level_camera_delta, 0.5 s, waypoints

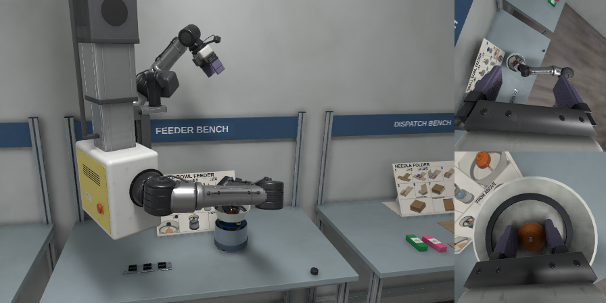R 34 742 1520, 18 84 52, 94 0 -33, 50. L -49 118 1525, 59 80 8, 40 -20 -90, 94. Base. Camera 922, 0 29 96, 100 -2 0

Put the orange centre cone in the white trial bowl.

R500506500500500500512 L500500500 B500500500
